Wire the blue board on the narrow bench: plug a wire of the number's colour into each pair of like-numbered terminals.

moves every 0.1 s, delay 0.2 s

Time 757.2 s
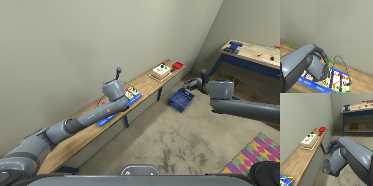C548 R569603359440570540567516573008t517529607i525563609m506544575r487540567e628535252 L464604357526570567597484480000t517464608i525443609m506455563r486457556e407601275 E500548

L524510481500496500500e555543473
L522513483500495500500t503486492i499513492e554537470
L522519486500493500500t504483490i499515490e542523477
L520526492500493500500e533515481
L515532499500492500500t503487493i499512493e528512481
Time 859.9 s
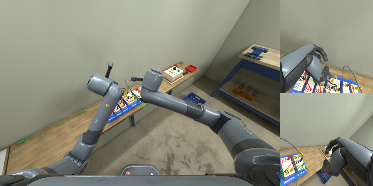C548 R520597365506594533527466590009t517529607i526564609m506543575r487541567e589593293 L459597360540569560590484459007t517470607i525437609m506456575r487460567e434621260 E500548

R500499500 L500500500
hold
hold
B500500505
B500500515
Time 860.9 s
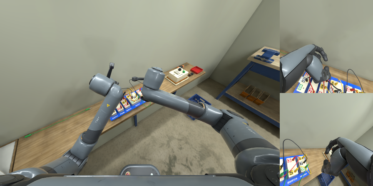C548 R520596365508594533522466591009t517529607i526564609m506543575r487541567e590591294 L460597360540569560590484459007t517470607i525437609m506456575r487460567e433621261 E500548

L499499499 B500500568
R499500500 B500500574
B500500578
L499500500500499500500 B500500581
B500500582
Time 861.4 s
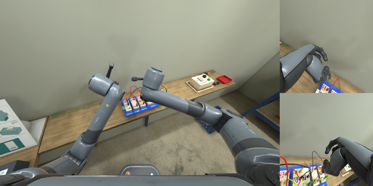C548 R520596365508594533522466591009t517529607i526564609m506543575r487541567e589591294 L460597360540569560590484459007t517470607i525437609m506456575r487460567e433621261 E500548

R500499499 B500500582
B500500580
B500500577
B500500572
B500500565
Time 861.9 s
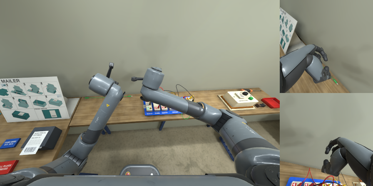C548 R520596365508594533522466591009t517529607i526564609m506543575r487541567e589591294 L460597360540569560590484459007t517470607i525437609m506456575r487460567e433621261 E500548

B500500558
B500500550
L502500500 B500500541
R502500500 B500500531
B500500520
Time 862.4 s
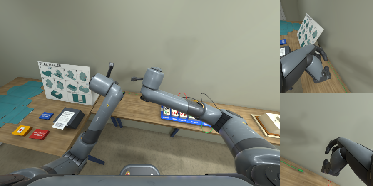C548 R520596365508594533522466591009t517529607i526564609m506543575r487541567e590591294 L460597360540569560590484459007t517470607i525437609m506456575r487460567e433621261 E500548

L501499500500501500500 B500500509
R502500499 L502499500
hold
hold
hold
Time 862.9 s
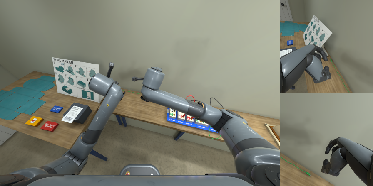C548 R520596365508594533522466591009t517529607i526564609m506543575r487541567e590591294 L461597360540569560589484458007t517470607i525437609m506456575r487460567e433621261 E500548

hold
Rt501500501i500501501
Rt517508503i501513507m500501510r500499503
Rt538526499i503538509m500517537r500500520
Rt546544487i506561497m500564548r498532549
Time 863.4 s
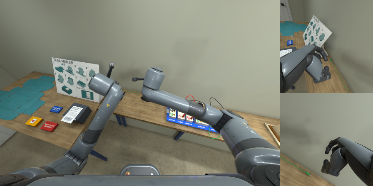C548 R521596365508594533522466591009t517529608i526564609m506543575r487541567e590591294 L461597360540569560590484459007t517470607i525437609m506456575r487460567e433621261 E500548

Rt531555472i506557484m500597522r493584540
Rt504551467i504534483m500589488r491599507
Rt490533477i502514490m500549476r493570481
Rt488516490i501505496m500511492r498519489
Rt493502501i500498502m500490507
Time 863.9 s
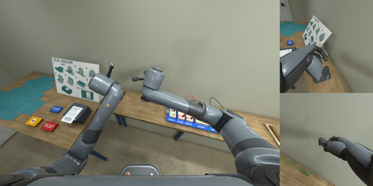C548 R521596365508594533522466591031t571587585i532634604m506635616r481615617e590591294 L461597360540569560590484459007t517470607i525437609m506456575r487460567e433621261 E500548

Rt494492510i499491508m500435519r504462518
Rt489484516i498478516m500399487r508416501
Rt481479515i497475516m500412453r507410464
Rt483484509m500458442r504442443
Rt488493502i499493504
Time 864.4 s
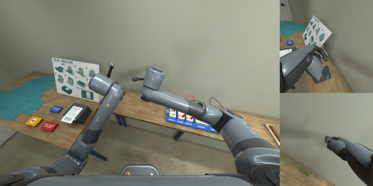C548 R521596365508594533522466591000t555594585i532628610m506581623r483594620e590591294 L461597360540569560590484459007t517470607i525437609m506456575r487460567e433621261 E500548

Rt495495502i500498501
Rt497497502m500501496r500500494
R500502500r500501495
R500510500t499499500
R499521500
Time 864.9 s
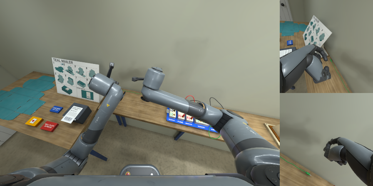C548 R521596365508594533522466591000t536578594i530610620m506540565r487536563e590591294 L461597360540569560590484459007t517470607i525437609m506456575r487460567e433621261 E500548

R498533500
R498543500500499500500
R498553500e504512486
R498556499e502511487
R498552499501499500500e500512488
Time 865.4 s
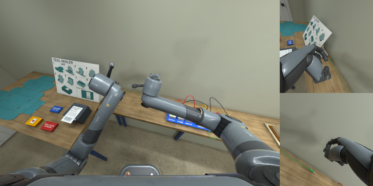C548 R520610365508594533522466592000t535577594i530610620m506541564r487537559e591596290 L461597360540569560590484459007t517470607i525437609m506456575r487460567e433621261 E500548

R497545500e498511491
R498534500
R499521500
R500510499
hold
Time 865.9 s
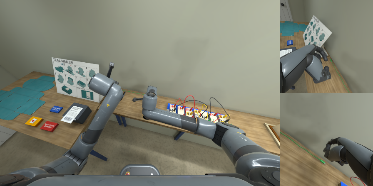C548 R519635365508594533521466592000t535577594i530610620m506541564r487537559e590601284 L461597360540569560590484459007t517470607i525437609m506456575r487460567e433621261 E500548

hold
hold
R501506502
R503513503
R504523504
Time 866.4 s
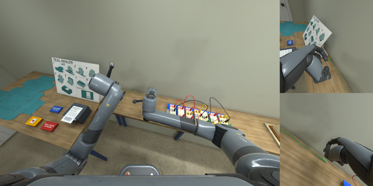C548 R519638365508594534521466591000t535577594i530610620m506541564r487537559e590602284 L461597360540569560590484459007t517470607i525437609m506456575r487460567e433621261 E500548

R505530505
R505533504e498503497
R504533503
R503526502
R501519500
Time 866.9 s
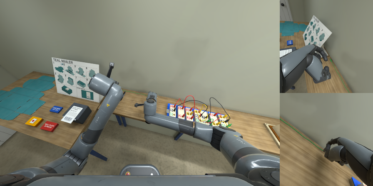C548 R521652367508594533521466591000t535577594i530610620m506541564r487537559e589604282 L461597360540569560590484459007t517470607i525437609m506456575r487460567e433621261 E500548

R500508500
hold
hold
hold
R501500502
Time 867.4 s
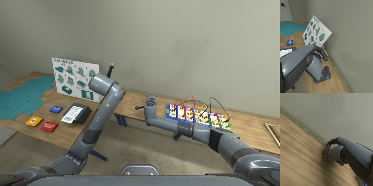C548 R521659368508594534521466591000t535577594i530610620m506541564r487537559e588606281 L461597360540569560590484459007t517470607i525437609m506456575r487460567e433621261 E500548

R501500505
R501500506
R502500506
R502499505
R501499505
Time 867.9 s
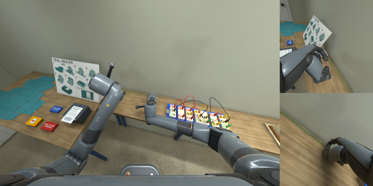C548 R522659370508594533521466592000t535577594i530610620m506541564r487537559e587606281 L461597360540569560590484459007t517470607i525437609m506456575r487460567e433621261 E500548

R501500505
R501500506
R501500506
R501500505
R500500499
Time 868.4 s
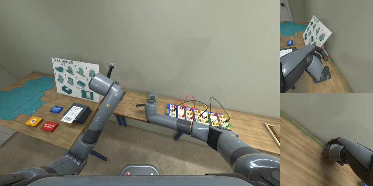C548 R522659373508594533521466591000t535577594i530610621m506541564r487537559e587605283 L461597360540569560590484459007t517470607i525437609m506456575r487460567e433621261 E500548

hold
hold
hold
hold
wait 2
R500501499
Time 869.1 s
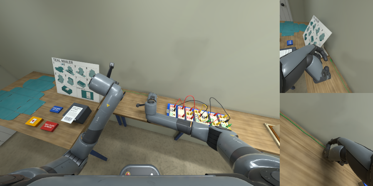C548 R522659373508594534521466591000t535577594i530610620m506541564r487537559e586605283 L461597360540569560590484459007t517470607i525437609m506456575r487460567e433621261 E500548

R500502498
R499504498
R499505499
R500505500
R501505500
R500500500
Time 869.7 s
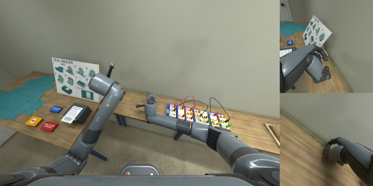C548 R522660372508594534521465591000t535577594i530611620m506541564r487537559e586606282 L461597360540569560590484459007t517470607i525437609m506456575r487460567e433621261 E500548

Ri500498501
hold
Ri500498501
hold
Ri500498501
hold
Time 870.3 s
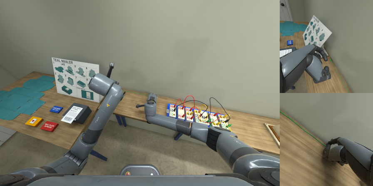C548 R522660372508594534521465591000t535577594i530611620m506541564r487537559e586606282 L461597360540569560590484459007t517470607i525437609m506456575r487460567e433621261 E500548

R500501498
R499501494i500498501
R497501487
R495501481
R494501478
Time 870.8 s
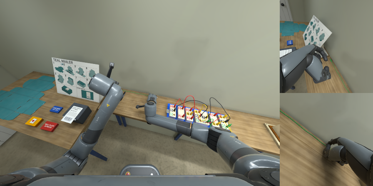C548 R522660370508594534521465591000t535577594i530611620m506541564r487537559e586606281 L461597360540569560590484459007t517470607i525437609m506456575r487460567e433621261 E500548

R494501478
R494501478
R495501477
R496501482
R497501490
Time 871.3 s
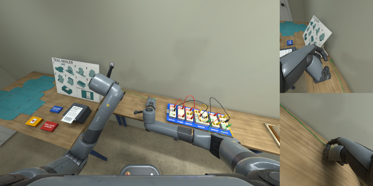C548 R519660359507594534521465591000t535577594i530612620m506541564r487537559e588609276 L461597360540569560590484459007t517470607i525437609m506456575r487460567e433621261 E500548

R499501496i500496501
hold
Ri500495501
hold
R500500500500500500500i499495502
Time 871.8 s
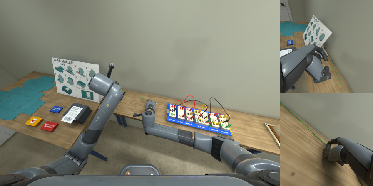C548 R518660355508594534521465591000t535577594i530611620m506541564r487537559e589610274 L461597360540569560590484459007t517470607i525437609m506456575r487460567e433621261 E500548

R500496500i499495502
R500490500499499500500
R500479500
R500467500i500502499
R499461500i500504499e504493507
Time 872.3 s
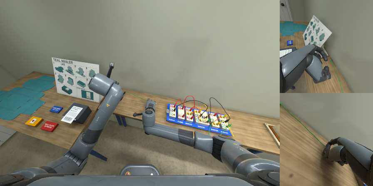C548 R518657355507594533521466592000t535577594i529606622m506541564r487537559e589610274 L461597360540569560590484459007t517470607i525437609m506456575r487460567e433621261 E500548

R499462501e503493509
R500473501500501499500e501495507
R500489500
R500498500500500500500
R500500500
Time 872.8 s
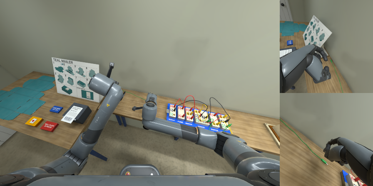C548 R518641355508594533521466592000t535577594i530610621m506541564r487537559e591607277 L461597360540569560590484459007t517470607i525437609m506456575r487460567e433621261 E500548

hold
Rt500498503m500500501
Rt499483517i500499501m500500502r500500501
Rt492450531i500497502m500501505r500501503
Rt487424526i499496503m500501506r500502506
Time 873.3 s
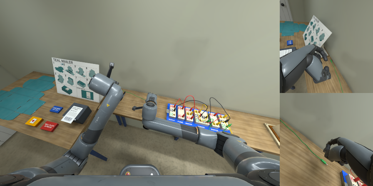C548 R518641355508594533521466592000t535576596i530610621m506541565r487537559e591606277 L461597360540569560590484459007t517470607i525437609m506456575r487460567e433621261 E500548

Rt485433511m500502508r500502506
Rt488455497m500503506
Rr500501502
Rt497491497i500501500
hold
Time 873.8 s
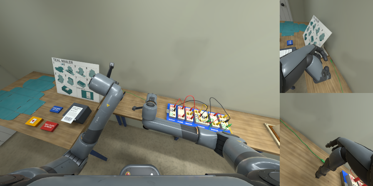C548 R518641355508594533521466592065t519493624i529604624m506543574r487540566e591606277 L461597360540569560590484459007t517470607i525437609m506456575r487460567e433621261 E500548

hold
hold
hold
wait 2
R502499502498502497500t500507502i500495501 L500500499t500502500i500499500
R504497505495504494500t500514502i499489501 L500501499
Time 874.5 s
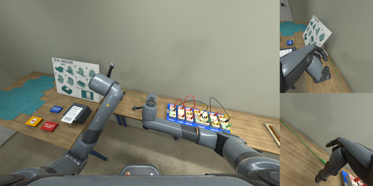C548 R518641355508594533521466592071t517487622i529605624m506544575r487540566e591606277 L461597360540569560590484459007t517470607i525437609m506456575r487460567e433621261 E500548

R507495508492506491500t500517499i499485500 L499502498t500501500
R509495511489508487500t500513495i499487496 L499502498
R511493514487510484500t500511488i499488489 L499502497
R512492515486511483500t500512486i499488485 L499503497
R512493513487510484500t500511490i500490489 L499503497
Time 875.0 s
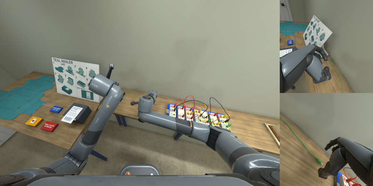C548 R522639359526595519525474593043t517506620i527587622m506544575r487540566e585606283 L460598359540569560590484459009t517471607i526436609m506456575r487460567e433621260 E500548

R511494511488509486500t500511495i499490495 L500502498
R509495509491507489500t500509498i499490499 L500501498
R506496506494505492500t500504499i500495499 L500501498
R503498503i500495500
hold
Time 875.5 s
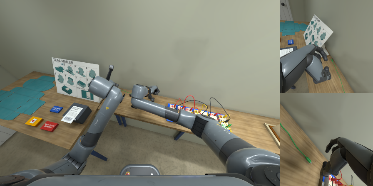C548 R529636364551586494535486593017t517523608i526569609m506544575r487540566e572601294 L460599358540569560590484459009t517471607i526436609m506456575r487460567e433621258 E500548

R500500500500500500500t500501500
Rt500503500
R500501500t500504500i500499500
R500504500500501497500t500501500i500497499
R500509500499503494500t500505498i499494497m500500498r500500498
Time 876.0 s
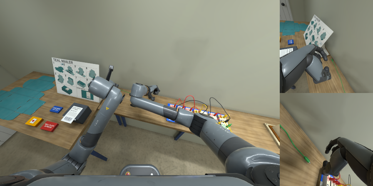C548 R529635365552585492536487592014t518525607i526566609m506544575r487540566e570600295 L460599358540569560590484459009t517471607i526436609m506456575r487460567e433622258 E500548

R499516500498505490500t500499500i500499500m500499500r500500501
R499524500497506487500t500501501i500502501m500500501r500500501e476498505
R499531500497506487500m500500501e471499504
R500533500498505488500e469501500
R500528499499503493500i500501500
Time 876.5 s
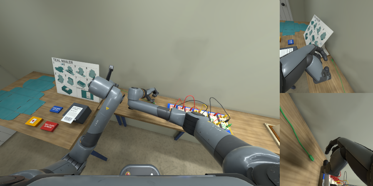C548 R529643364565575485540483590010t518527608i525564609m506544575r487540567e563600296 L460599358540569560590484459009t517471607i526436609m506456575r487460567e433621258 E500548

R500520499500501497500
R501511499
hold
R500500500500500501500
hold
